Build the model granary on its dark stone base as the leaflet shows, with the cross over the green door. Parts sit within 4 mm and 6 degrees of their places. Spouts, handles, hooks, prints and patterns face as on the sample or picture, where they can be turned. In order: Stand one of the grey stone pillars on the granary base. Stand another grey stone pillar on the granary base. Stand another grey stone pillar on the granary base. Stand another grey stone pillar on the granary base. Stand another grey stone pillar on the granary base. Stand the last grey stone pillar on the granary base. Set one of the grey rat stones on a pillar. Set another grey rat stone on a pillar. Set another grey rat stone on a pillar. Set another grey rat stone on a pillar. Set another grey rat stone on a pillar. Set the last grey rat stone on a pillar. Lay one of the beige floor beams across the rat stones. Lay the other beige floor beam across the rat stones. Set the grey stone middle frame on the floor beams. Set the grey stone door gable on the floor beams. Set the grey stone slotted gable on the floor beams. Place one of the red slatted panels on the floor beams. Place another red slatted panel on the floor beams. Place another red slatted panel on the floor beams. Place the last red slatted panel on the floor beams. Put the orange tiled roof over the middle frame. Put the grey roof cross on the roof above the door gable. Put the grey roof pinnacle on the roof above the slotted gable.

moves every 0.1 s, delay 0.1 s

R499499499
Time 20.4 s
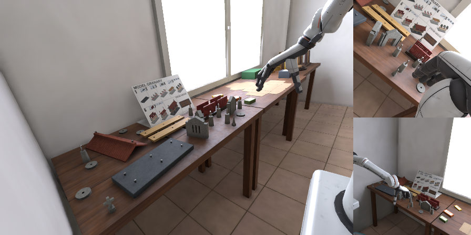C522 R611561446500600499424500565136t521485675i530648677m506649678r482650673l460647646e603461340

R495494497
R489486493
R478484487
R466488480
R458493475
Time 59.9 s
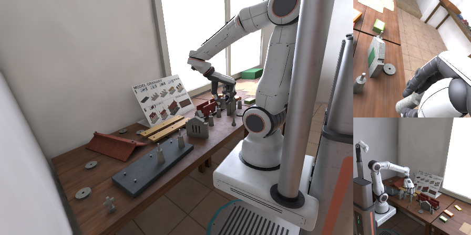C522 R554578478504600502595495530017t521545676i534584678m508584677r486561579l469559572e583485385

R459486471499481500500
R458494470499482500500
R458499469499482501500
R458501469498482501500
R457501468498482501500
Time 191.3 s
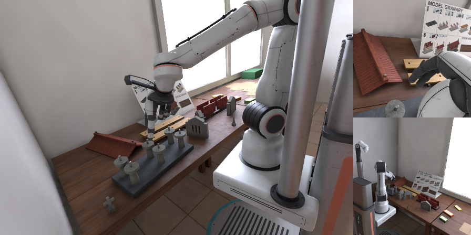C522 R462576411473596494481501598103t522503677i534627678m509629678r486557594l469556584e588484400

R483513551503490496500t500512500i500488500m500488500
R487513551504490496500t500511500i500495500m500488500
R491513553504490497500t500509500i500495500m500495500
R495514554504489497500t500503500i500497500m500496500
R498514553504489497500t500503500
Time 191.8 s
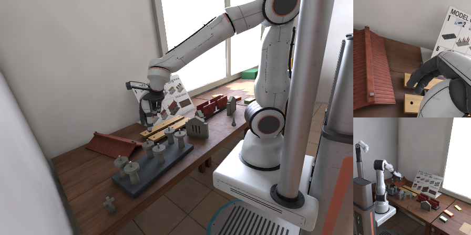C522 R454583439484598492461501592069t522521677i534612678m509611678r486557594l469556584e576483397

R503514553505490497500m500498500
R507514554505490497500t500508499i500496499m500495499r499500497l501500498
R511514552505490496500t500501500i500499500m500499500r499500500l501500500
R514513551505490496500i500501500m500501500r500500501
R518513550505490497500m500503501
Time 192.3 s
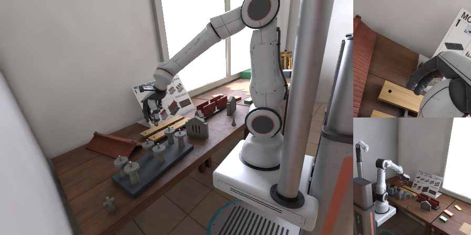C522 R456591468494600496442500581058t522527676i534607677m509607677r486557592l470556583e566483401

R520514547505491498500l500500501
R516516536504494499500t500499500
R512518524
R507513512
R503504503501500500500
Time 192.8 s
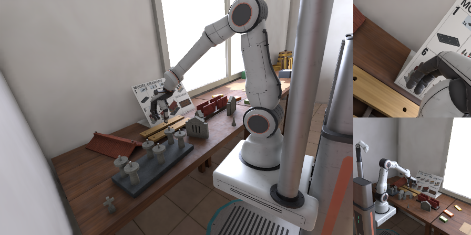C522 R464599489498600501431498572064t521524677i534609678m509609678r486557594l470556585e560485409

hold
hold
hold
hold
R501499499
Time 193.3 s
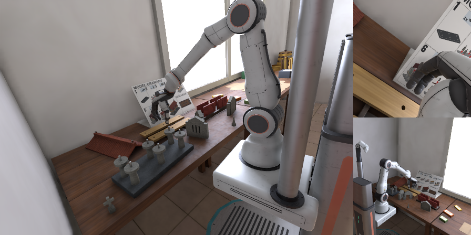C522 R465601490498600501431498572064t521524677i534609678m509609678r486557594l470556585e559485409

hold
R501500499
hold
hold
hold
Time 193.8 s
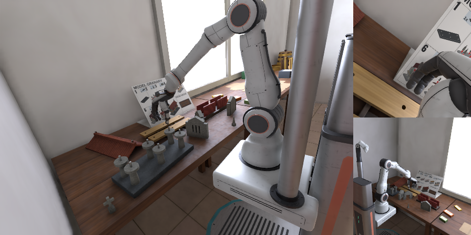C522 R465601490498600501431498572064t521524677i534609678m509609678r486557594l470556585e559485409

R501506500
R502513501
R502514501
R501510500
R501505499
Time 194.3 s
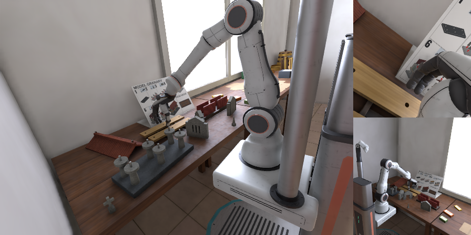C522 R465606490498600501431498572064t521524677i534609678m509609678r486557594l470556585e558485411

hold
hold
R501500500t500503500i500498500m500497500
R501501500t500505500i500496500m500495500
Rt500505500i500496500m500495500
Rt500504500i500496500m500495500
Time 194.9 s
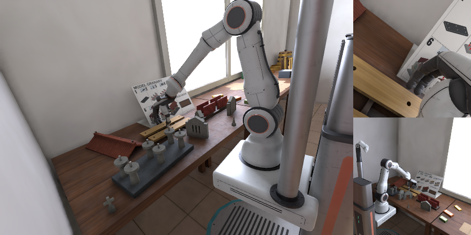C522 R465607490498600501431498572059t521526677i534608678m509607678r486557594l470556585e557486412

Rt500499500i500496500m500495500
Ri500496500m500499500
Ri500496500
Ri500496500
Rt501512498m500494498r500500498l501500498
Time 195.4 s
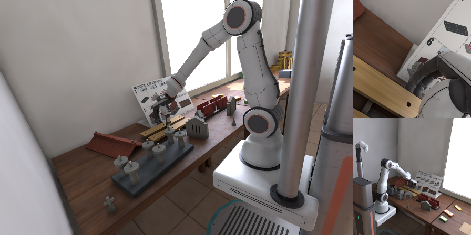C522 R465607490498600501431498572055t521526677i534601678m509603678r486557594l470556585e557486412

Rt502524495i499492498m500488496r500500496l501500496
Rt502533492i498487497m499484495r500500496
R501498500t502531493i498486497r500500496l501501496
R501490500i498485497r500500496l501501496
R501479499r500500496
R501466495r500501496l500501497
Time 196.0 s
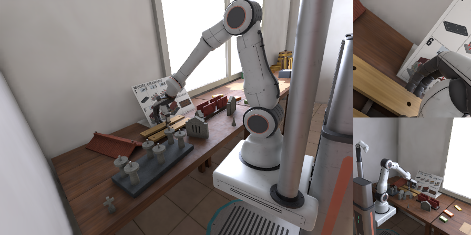C522 R465606490498600501431498572050t522530676i533601678m508601677r486557588l470557579e558485411

R501460487t502531493r499501496l500501497
R502465472
R503475457499499500500r499501496l500501497
R504483449499498500500
R504486448
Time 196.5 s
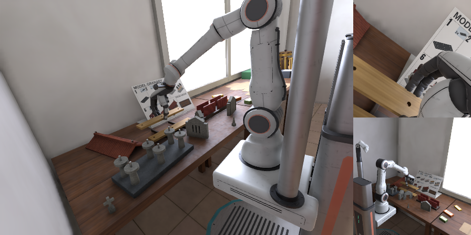C522 R466589479498600502431497572050t521530676i533601678m508601677r486558583l470558575e569483400

R504487447499498499500r500502498l500501499
R504487448499497499500
R504487447
R504488447498498500500
R504488447498497499500
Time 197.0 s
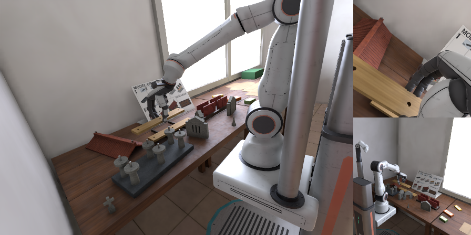C522 R468581450498600503429496570050t521530676i533601678m508601677r486560580l469560573e587484391

R503487447498497499500
R503488448
R504488448498498499500
R504488448498497499500
R503489448
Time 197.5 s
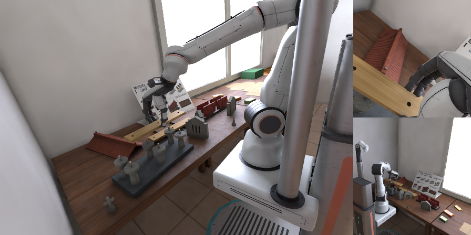C522 R469574422497600503426496567050t521530676i533601678m508601677r486560580l469560572e599487396

R503498451498498499500
R503508455498498499500
R502519471498498499500
R501523487
R500515497
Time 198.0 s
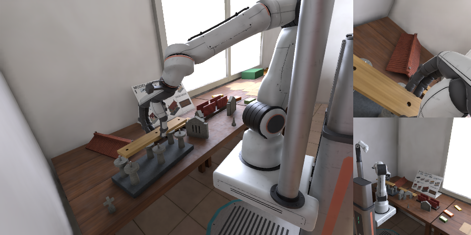C522 R471575398497600502424497565050t521530676i533601678m508601677r486560580l469560572e598487403

hold
hold
hold
hold
hold
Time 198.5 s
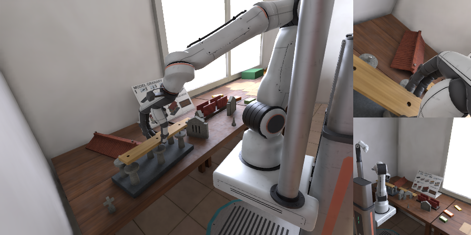C522 R471579397498600501424498565050t521530676i533601678m508601677r486560580l469560572e597487403

Rt501530493r500501499
R500500501
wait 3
R501500501
R501503500501500501500
R500504500
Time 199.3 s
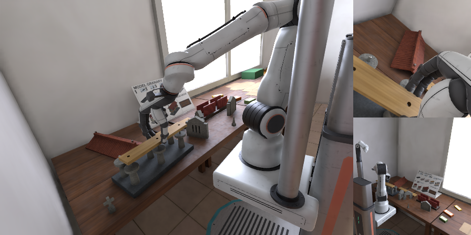C522 R470580397498600501424498565050t521529676i533601678m508601677r486561579l469560572e597486403

R500504500501500501500
R500505501
R501505501
R501504501
R500504501
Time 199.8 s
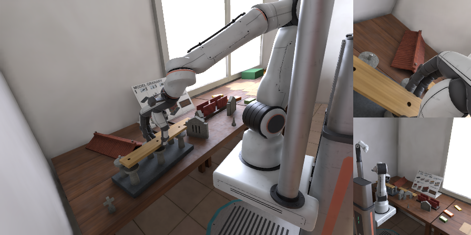C522 R470583397497600502424496565050t521529676i533601678m508601677r486561579l469560572e596486403

R500504500
R501504500
R501504501
R500505501
R500505501
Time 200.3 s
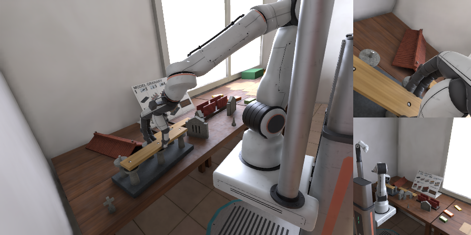C522 R470585397497600502424496565050t521529676i533601678m508601678r486561579l469560572e595486403

R501505500
R501504500
hold
hold
hold
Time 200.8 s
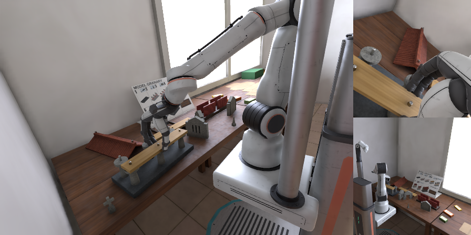C522 R470588397497600502424496565050t521530676i533601678m508601678r486561579l469560572e594486403

Rt502528494i499486497m500486497
Rt501513498i500494499m500494499
Rt500499500i500501500m500500499
Rt500499500m500501499
Rt500499500i500502500m500502500
Rt500499500i500502500m500502500
Rt500497500i500504500m500504500
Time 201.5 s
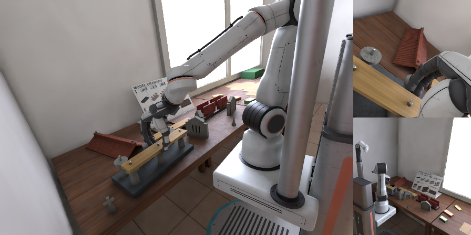C522 R470588397497600502424496565055t521527677i534603678m509603678r486561579l469560572e594486403

Rt500495500i500505500m500505500r500500504l501497504
Rt500497500r500498505l500498504
Rr500497510l501497508
Ri500501500m500501500r500499506l501499504
R501493501r500500505
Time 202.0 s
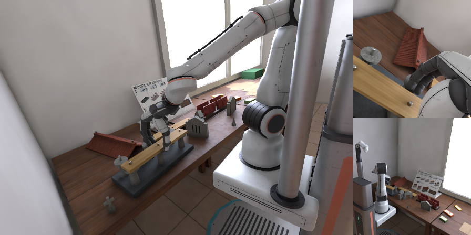C522 R470588397497600502424496565064t521523677i534609678m509609678r486558585l469557577e594486403

R501483501r500500503l500500502
R501473508
R502468519500501500500r500500503l500500502
R504474533r500499502l501500503
R506488545500502499500r500499502
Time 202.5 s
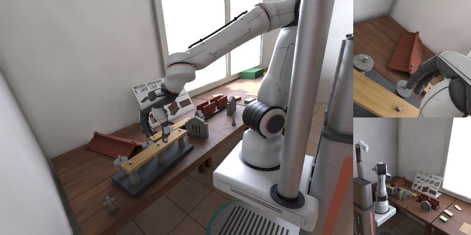C522 R471577401496600502424496565065t521523677i534609678m509609678r486558592l469556582e599487403

R507499551
R506504552501502500500
R506505552501503500500
R507505552
R507505552501502501500
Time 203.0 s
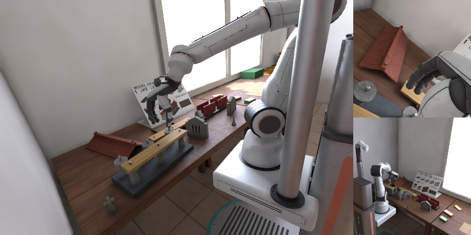C522 R474576427498600501426498567065t521523677i534609678m509609678r486557594l470556584e603488392

R507504552502503501500
R507505553502503500500
R507506552
R506511550501502500500
R506518548501503500500
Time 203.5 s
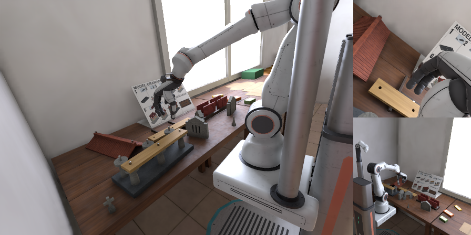C522 R478578455498600501428498570065t521523677i534609678m509609678r486557594l470556584e592486386

R505530539502503500500
R504539529502502500500
R503539517
R502533508501501500500
R501521502
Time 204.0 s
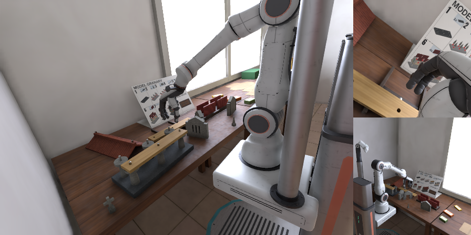C522 R480595474498600501431498572065t521523677i534609678m509609678r486557594l470556584e577483393

hold
hold
hold
R501508500
R501516500
